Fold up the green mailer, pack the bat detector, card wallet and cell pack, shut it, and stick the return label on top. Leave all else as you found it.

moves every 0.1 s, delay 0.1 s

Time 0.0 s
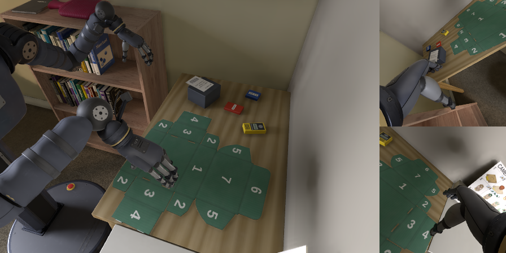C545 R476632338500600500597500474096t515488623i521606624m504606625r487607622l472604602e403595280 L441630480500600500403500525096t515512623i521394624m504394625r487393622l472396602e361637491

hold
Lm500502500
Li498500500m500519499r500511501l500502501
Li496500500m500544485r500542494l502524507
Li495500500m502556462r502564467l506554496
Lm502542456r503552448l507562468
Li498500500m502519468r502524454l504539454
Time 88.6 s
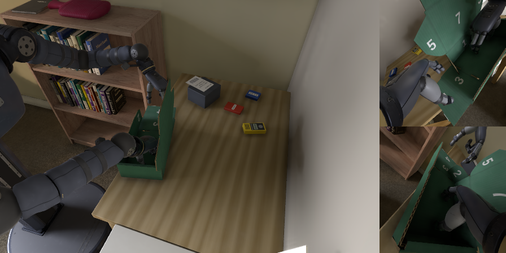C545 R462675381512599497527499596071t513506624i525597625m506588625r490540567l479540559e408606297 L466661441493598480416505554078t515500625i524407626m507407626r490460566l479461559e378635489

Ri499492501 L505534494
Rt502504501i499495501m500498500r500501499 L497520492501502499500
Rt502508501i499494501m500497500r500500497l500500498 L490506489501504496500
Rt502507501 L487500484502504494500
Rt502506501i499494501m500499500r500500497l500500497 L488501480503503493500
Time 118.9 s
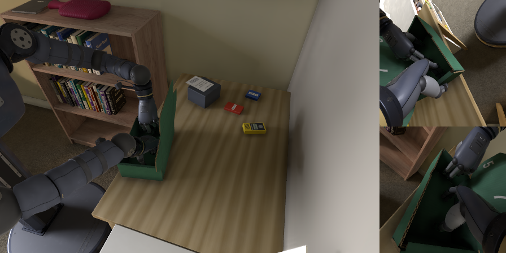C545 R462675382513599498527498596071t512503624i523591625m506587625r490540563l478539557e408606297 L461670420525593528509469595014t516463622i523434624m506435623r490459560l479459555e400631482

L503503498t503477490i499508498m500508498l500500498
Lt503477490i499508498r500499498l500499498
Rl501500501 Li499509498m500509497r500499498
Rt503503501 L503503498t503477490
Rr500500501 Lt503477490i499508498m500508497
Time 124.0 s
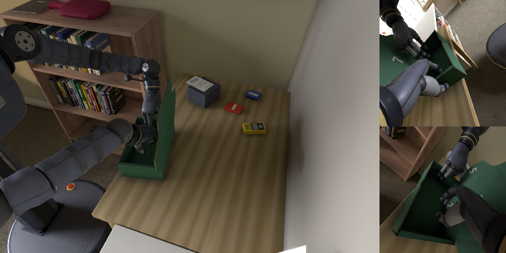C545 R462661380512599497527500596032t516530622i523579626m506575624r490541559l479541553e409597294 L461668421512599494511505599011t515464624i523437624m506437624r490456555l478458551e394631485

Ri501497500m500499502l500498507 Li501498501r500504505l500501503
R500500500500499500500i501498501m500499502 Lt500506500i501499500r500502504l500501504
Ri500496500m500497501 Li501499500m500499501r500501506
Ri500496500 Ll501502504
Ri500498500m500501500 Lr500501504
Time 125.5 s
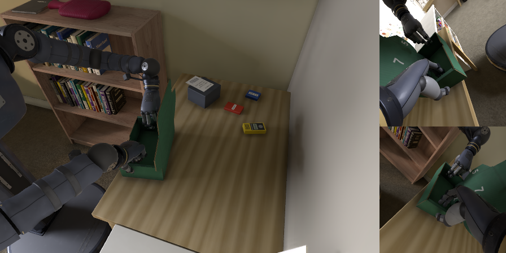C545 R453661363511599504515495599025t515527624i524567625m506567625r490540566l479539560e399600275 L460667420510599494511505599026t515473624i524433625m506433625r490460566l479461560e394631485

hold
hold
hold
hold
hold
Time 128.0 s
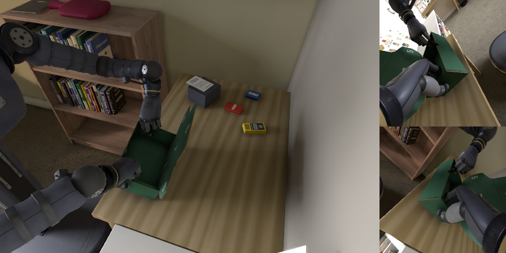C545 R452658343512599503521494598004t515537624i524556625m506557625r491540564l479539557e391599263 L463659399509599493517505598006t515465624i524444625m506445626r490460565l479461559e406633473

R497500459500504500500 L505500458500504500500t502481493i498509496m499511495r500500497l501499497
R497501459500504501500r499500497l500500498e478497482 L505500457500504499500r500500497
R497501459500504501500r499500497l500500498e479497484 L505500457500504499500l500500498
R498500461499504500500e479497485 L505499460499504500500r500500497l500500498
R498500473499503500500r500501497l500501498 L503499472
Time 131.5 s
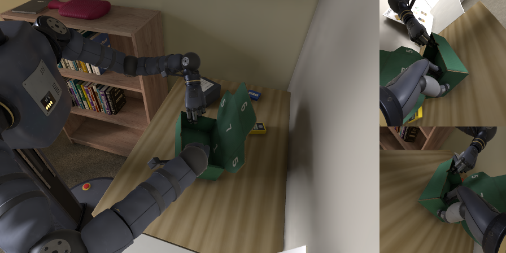C545 R504659359511599506500494600004t515537624i523556625m507557626r490543556l478542551e450598274 L504659416510599495497505600004t517466624i523447625m505447625r490457556l478458551e433635478

B498500482
L498498500 B499500466
R501502497 L502501498 B500500452
R502502496 B501500441
B500500432
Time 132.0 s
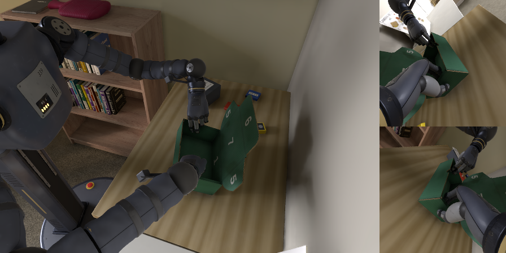C545 R500658347511599504509495599004t515537624i523556625m507557626r490543556l478542551e440598267 L505659404510599494506506600004t517466624i523447625m505447625r490457556l478458551e442635471

B500500428
L499499500 B500500427
B500500430
B500500435
B500500443
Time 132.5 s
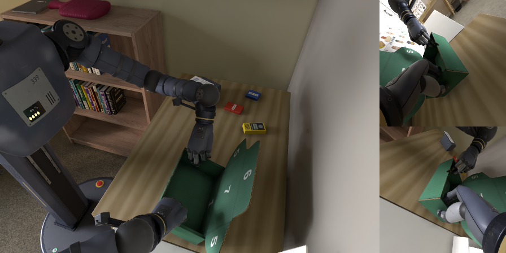C545 R487658313512599501535495594004t515537624i523556625m507557626r490543556l478542551e407598252 L506659367508599492532505595004t517466624i523447625m505447625r490457556l478458551e463635448

Rt502515494i498487496m498486494 L500499500t498477492i499505498m501507496 B500500454
Rt501512495i498484495m498481492 B500500465
L497504486t488470491m500499500 B500500479
R498500495i498490497m499486494 Lt494478493i499506497m499506497
R502498506t503517493i498492497m499488494 L501499504t495479493i498508497m499508496
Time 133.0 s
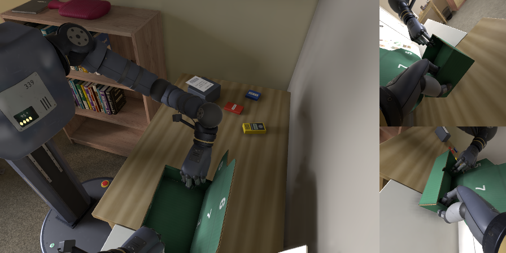C545 R474659293512599500549494587005t515538623i524557626m507560628r490543556l478542551e386598247 L502659344507599492547504588003t524468625i523448624m506451623r490457556l478458551e473635433

Lt496480493
Rt503518492 Lt497479493
hold
hold
Lt498479493i499508496m498508495
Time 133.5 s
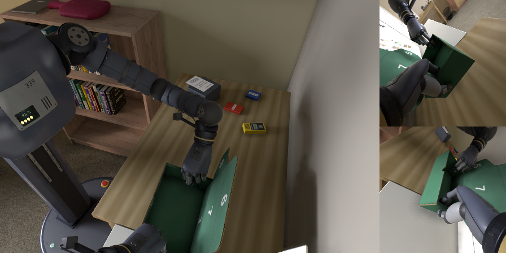C545 R475659296512599500549494587005t515539623i524557626m507561628r490543556l478542551e387598247 L503659347507599491546505589003t525469625i522450624m507452623r490457556l478458551e472635433

L500500502
hold
hold
R502500502 L501499502t499479493m497508495
R507500508 L505499508
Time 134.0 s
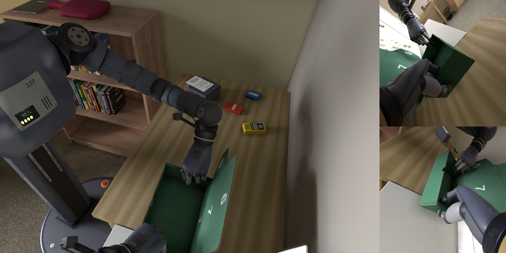C545 R475659296512599499549494587005t515538623i524557626m507561628r490543556l478542551e387598247 L503659347507599491546505589003t526470625i523450623m507453622r490457556l478458551e472635433

R517500520500499501500t503518493m499489495 L514499520499498500500
R527500530500498501500 L523500531499497500500
R532501536500497500500 L527501537500497500500
R533504536500497499500e539502523 L527504538500497500500
R532512536500497499500 L526513538500497500500t499478493m497509494
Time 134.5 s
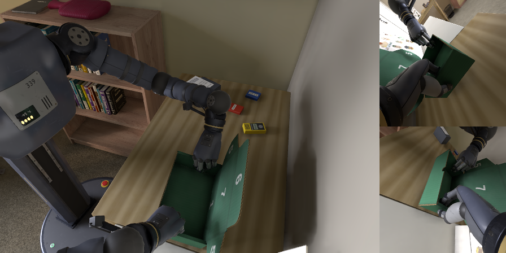C545 R485659308511599500546495589005t515538623i524557626m507561628r490543556l478542551e400600254 L511659359507599491543505590003t526470625i523450623m507453622r490457556l478458551e472633441

R530520533 L524521535500497500500
R520522524500498500500 L517521524500497500500
R510517512 L509516512
R502512503 L503508503
R499512499 L501503500
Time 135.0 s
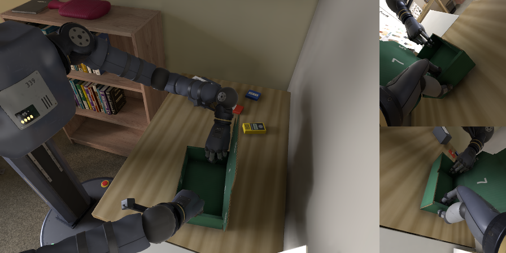C545 R498665322512599501542494590004t514538623i524556625m506560627r490543556l478542551e414605266 L521667375508599491540505592003t525471625i523451623m507454621r490457556l478458551e470633448

Rt503517494i498491496m499486494
hold
Lt500476492i498508496m498507496
hold
L502500499
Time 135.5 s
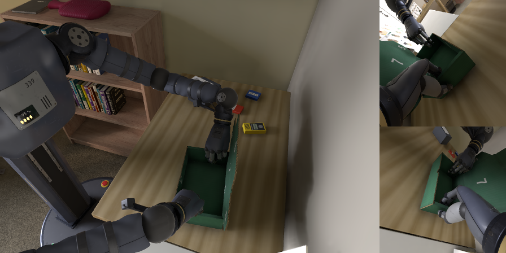C545 R498665323513599501542494590004t513537623i523554625m506559626r490543556l478542551e414605266 L521668375508599491540505592003t525470625i523451623m506454620r490457556l478458551e470633448

Lm499505498
L502501498
hold
hold
L501500499
R497510497 L503500496
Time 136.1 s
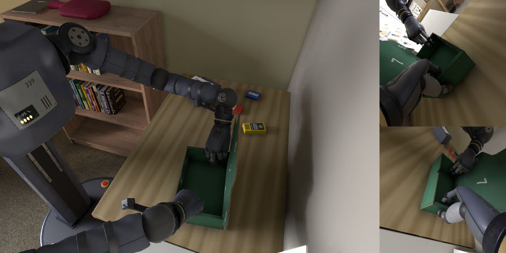C545 R498665323513599501542494590004t513537623i523554625m506558626r490543556l478542551e414605266 L521668375508599491539505592003t525470625i523451623m506454621r490457556l478458551e470633448

R495508497 L507500492
R493506497 L509500488
R492505497t505519493m500489495 L509500487
R491503498 L509500487
R492502499 L509500488
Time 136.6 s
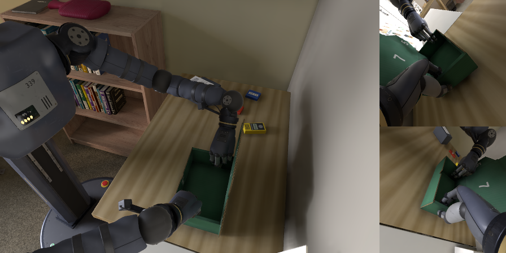C545 R496665322512599501542494590004t514536624i523555625m507557626r490543556l478542551e413605265 L525668370508599491540505592003t524471625i523451623m506453622r490457556l478458551e473632443

R494501499t502519493i499492497m499491496 L507500490
hold
hold
hold
R499501499t500510497i499496498m499496498 L500499501t501487496i499503498m500504498
R499500499t500501500i499500500m500499500 L500499503t500501500i500501500m500501500
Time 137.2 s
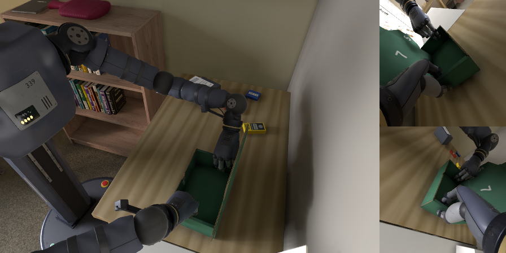C545 R494665321512599501543494590004t515536624i524555625m507556626r490543556l478542551e411604263 L527668367508599491540505592004t523471626i523452623m506452622r490456556l478458551e475631439

R499499498t500498500i500501500m500501500 L500499505t500501500i500498500m500499500
R499498498t500497500i500502500m500502500 L501499506t500502500i500497500m500497500
Rt500496500i500503500m500503499 Lt500503500i500497500m500497500
R499496498t500492500i500508499m500508498r500499502l500499501 L499497503t498506499i501491500m500489500r500501502l500501501
R499478497500501500500t500487500i501515499m500514498r500497503l501497503e500484495 L492480505t495511499i501484501m500477501r500504504l501503503
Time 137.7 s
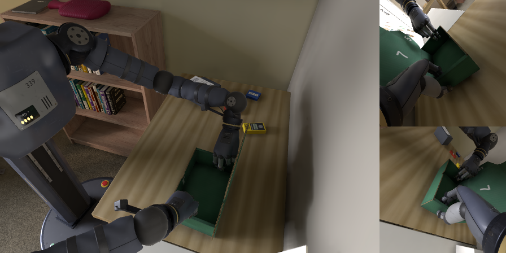C545 R494665321512599501542494590011t515534624i524560626m507561626r490543556l478542551e411604263 L527667369508599491539505592011t523474626i523447623m506448623r490456556l478458551e474631440

R499461495500503501500t500490500i500513499m499513499r500498506l501498505 L485461509t494516499i500472501m500474501r500502504l500501504
R497462489501509503500i500507500m499507500r500499504 L484459515500499500500t494521500i500470502m500470502r500501507l500501503
R494475482502514505500m500501501r500500503 L488468523500497500500t496516499i500476501m500479501r500500505l500501506
R494488477503517506500t500499501m500498501r500500502l500501503 L497482533501494499500t498509499r500501504
R494495476503518506500r500500502 L508492542501492498500i500495500r500500502
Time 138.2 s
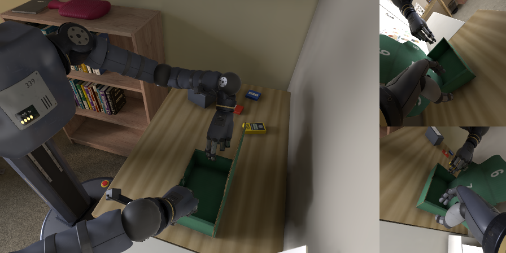C545 R493650316508600501553495584036t515522624i524573625m506574625r490540562l479539556e408595258 L521652376509599491537505593069t516496625i524413625m506412625r490459563l478461556e473628449

R494497476503518506500m500499500r500500502l500500503 L523498542501491498500t499501500r500500502
R494497476503517506500r500500502 L535500537500490498500t499500500
R494498476503517506500r500500502e486491491 L542502533501490498500
R494498477503516505500r500500502e487491492 L543503531501490497500
R497498485502510503500e491495495 L543502531501491497500
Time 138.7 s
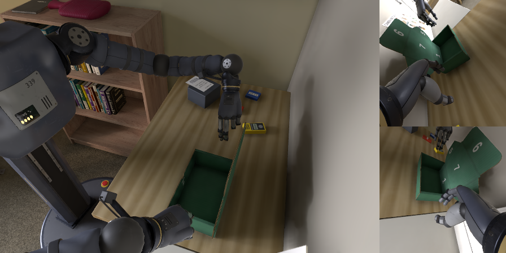C545 R489648304498600505576498565036t515521625i524573625m506572625r490540564l479539559e401591253 L532650395513599494523503597076t515499624i524408625m506408625r490460566l478461559e471624459

R499499495500504501500 L543501531501491497500
L544502531501490497500
L543504530501490497500
L537508525501492497500
L529515520501494497500
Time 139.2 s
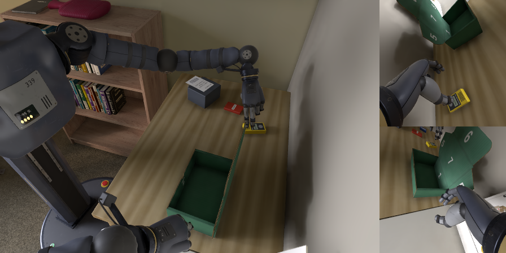C545 R488648299495600507584500554036t515521625i524573625m506572625r490540566l479539559e399589251 L556651413518598498505501600076t515499624i524408625m506408625r490460566l478461559e478616454

L517529512501496498500
L507539505
L502528500
L501510500
R499500500
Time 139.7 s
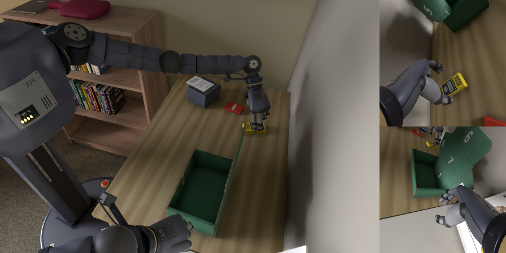C545 R488648299495600507584500554036t515521625i524573625m506572625r490540566l479539559e399589251 L566665421520598500497500600076t515499624i524408625m506408625r490460566l478461559e481614447

hold
hold
hold
hold
L499499500
hold
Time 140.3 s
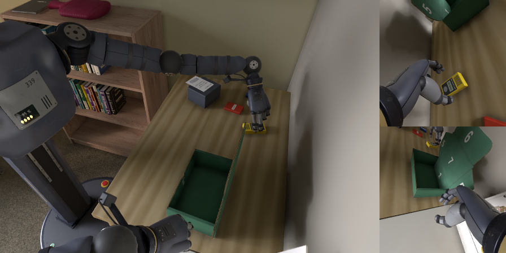C545 R488648299495600507584500554036t515521625i524573625m506572625r490540566l479539559e399589251 L566665421521598501497500600076t515499624i524408625m506408625r490460566l478461559e481614447

hold
hold
L502511502500499500500t500490500i500508500m500509500
L504520503t500487500i500512500m500512500
L503522502t500487500i500512500m500512500
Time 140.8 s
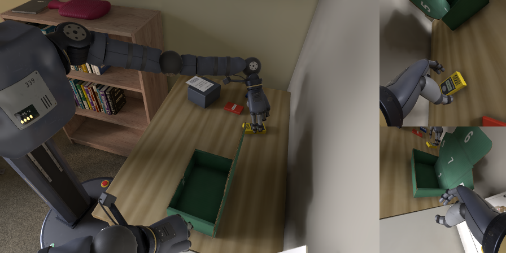C545 R488648299495600507584500554036t515521625i524573625m506572625r490540566l479539559e399589251 L566668421521598501496500600067t515494624i524412625m506412625r490460566l478461559e481614447

L502517500t500489500i500512500m500512500
L500511500t500490500i500510500m500510500
L500505500t500498500i500501500m500501500
Lt501492499i499501499m500501499r500500498l501499498
Lt502485497i499504499m500504498r500500497
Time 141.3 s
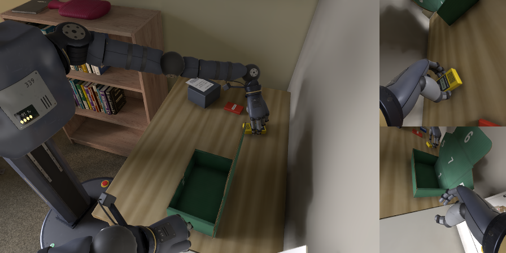C545 R488648299495600507584500554036t515521625i524573625m506572625r490540566l479539559e399589251 L567674421521598500496500600045t514484625i524424626m506424625r490460566l478461559e483613442

Li499506499l501499497
Lt501484497i499510499m500510498r500500497
Lr500500497l501500498
Ll500500498
Lr500500497l500500498
Lt501483497l500500498
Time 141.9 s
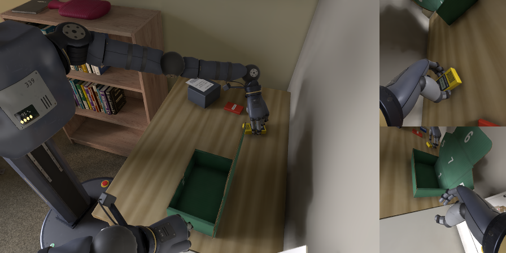C545 R488648299495600507584500554036t515521625i524573625m506572625r490540566l479539559e399589251 L567674421521598501496500600043t515482624i523424625m506424625r490460561l479460555e483613442

hold
L500496500m500508498r500499497l500499498
L500487500
L500468500
L499452500
L494450497r499499499l500499499
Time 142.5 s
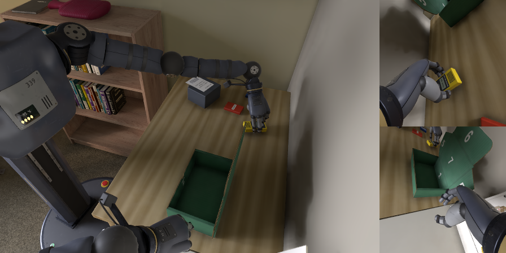C545 R489648299495600507584500554036t515521625i524573625m506572625r490540566l479539559e399589251 L567669421521598501496500600043t515482624i523424625m506424625r490459557l478459552e482613445

L488459492500499500500
L476475484e485513527
L465488476500499500500e480519530
L456495471500499500500e477520528
L454495469499499500500e478517523
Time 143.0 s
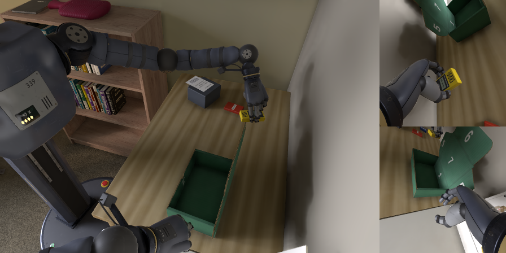C545 R488648299495600507584500554036t515521625i524573625m506572625r490540566l479539559e399590251 L558651415521598502495499600043t515482624i523424625m506424625r490458556l478458551e476618458

L453497469499499501500e481513519
L454497469499498501500e484510516
L455497469
L455497468500499500500
L458497465500499500500
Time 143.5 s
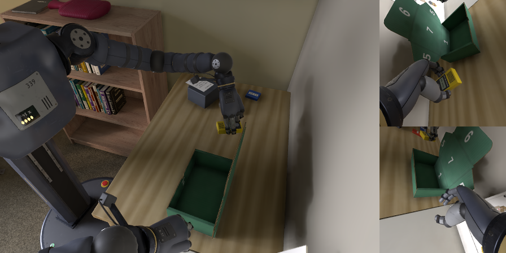C545 R488648299495600507584500554036t515521625i524573625m506572625r490540566l479539559e399590251 L533650398521598502492500600043t515482624i523424625m506424625r490458556l478458551e465625468

L463498460499499500500
L473499454499498500500
L481500450
L485500447500499501500
L486499446500499500500
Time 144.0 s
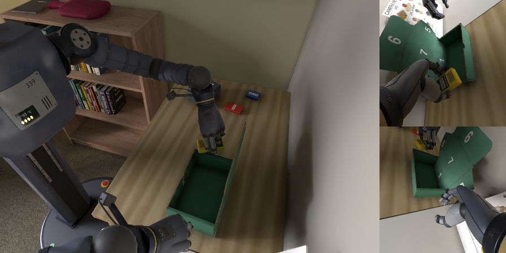C545 R488648299495600507584500554036t515521625i524573625m506572625r490540566l479539559e399589251 L517649375521598502489500599043t515482624i523424625m506424625r490458556l478458551e467630460

L486499447500498500500
L486500448
L486501449499499500500
L486503451499499499500
L489513462500499499500
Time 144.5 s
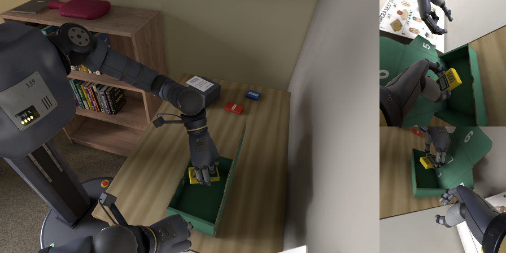C545 R488648299495600507584500554036t515521625i524573625m506572625r490540566l479539559e399589251 L510650349520598503486500599043t515482624i523424625m506424625r490458556l478458551e473635436

L493525476500499500500
L497539490
L499547498
L499541501
L500528501
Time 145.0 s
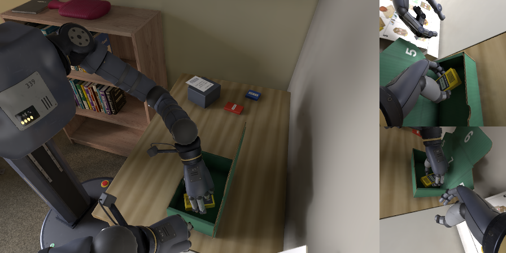C545 R488648299495600507584500554036t515521625i524573625m506572625r490540566l479539559e399589251 L507663334520598504485499599043t515482624i523424625m506424625r490458556l478458551e468641427

L500514500
L499504500
hold
hold
Lt501487498i500506499m499506499r500499500
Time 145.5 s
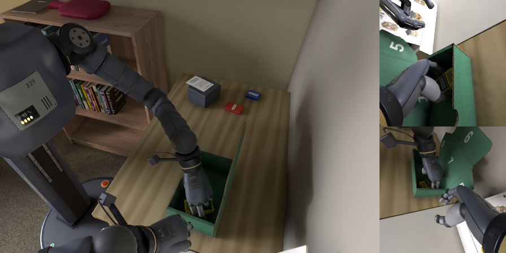C545 R488648299495600507584500554036t515521625i524573625m506572625r490540566l479539559e399589251 L507674334520598503485500599043t515482624i523424625m506424625r490458556l478458551e466643428

Lt500496500i500502500m500502500
Lt500501500i500499500m500499500r500501500
Lt500502500i500498500m501498500r500501500
Lt500503500i500497500m500497500
Lt500504500i500496500m500496500
Lt500511500i500488500m500488500r500500503l500502504
L500500500t500514500i500486500m500486500r500501504l500501503
Lr500501508l501502506
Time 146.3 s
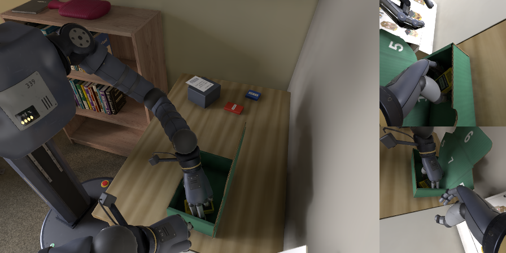C545 R488648299495600507584500554036t515521625i524573625m506572625r490540566l479539559e399589251 L507674334520598503485500599062t514491624i524414626m507414625r490459558l478459553e466643428

Ll501500503
Lt501502500l500500503
Lr500500502l500500502
Lr500500502
hold
L500496500l501500501
L500476500
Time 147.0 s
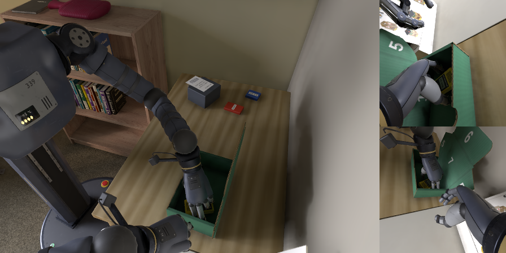C545 R488648299495600507584500554036t515521625i524573625m506572625r490540566l479539559e399589251 L507674334520598503485500599078t515500624i524407625m506407625r490460566l478460558e466643428

L501455500
L501449503500498500500
L502455507500495500500
L506470517499490500500
L511484526498485500500
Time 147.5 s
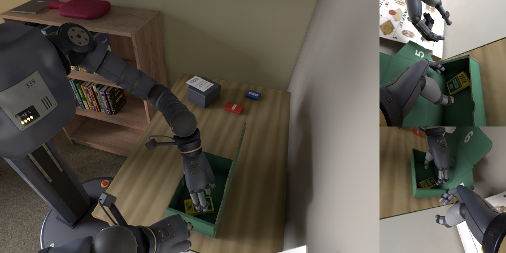C545 R488648299495600507584500554036t515521625i524573625m506572625r490540566l479539559e399589251 L507656335520598503483500598078t515500624i524407625m506407625r490460566l479460559e472637427

L513495531498482501500
L513499532498481501500
L512501532498481501500
L512501531499481500500
L512500532499481500500
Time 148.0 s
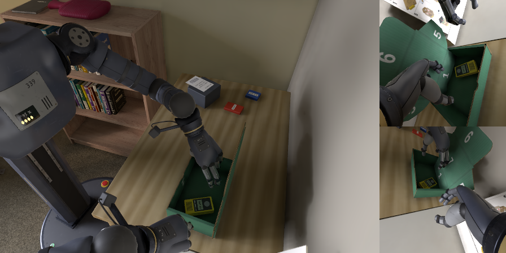C545 R488648299495600507584500554036t515521625i524573625m506572625r490540566l479539559e399590251 L513650352518598506451504587078t515500624i524407625m506407625r490460566l479460559e469638438

L512500532498482500500
L513501532498482501500
L513501532499481501500
L513500531498481500500
L512500531498481500500
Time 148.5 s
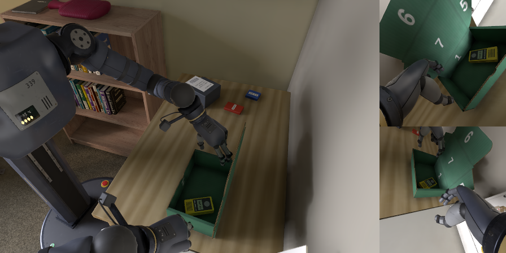C545 R488648299495600507584500554036t515521625i524573625m506572625r490540566l479539559e399590251 L519651369514599508424506565078t515500624i524407625m506407625r490460566l479460559e465639447

L512501532499481500500
L513501532499481500500
L513500532498481501500
L512501532498481501500
L512500532498481500500
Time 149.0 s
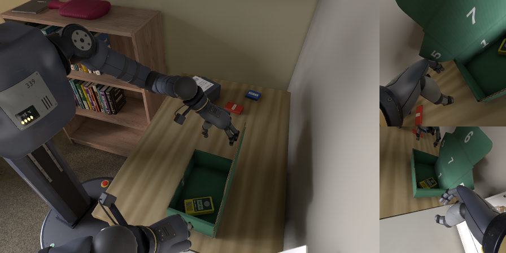C545 R488648299495600507584500554036t515521625i524573625m506572625r490540566l479539559e399589251 L526651387511599509406507533078t515500624i524407625m506407625r490460566l479460559e462640454

L512501532499481500500
L513500532499482500500
L513501532498482501500
L513501532498481501500
L513500532499481500500
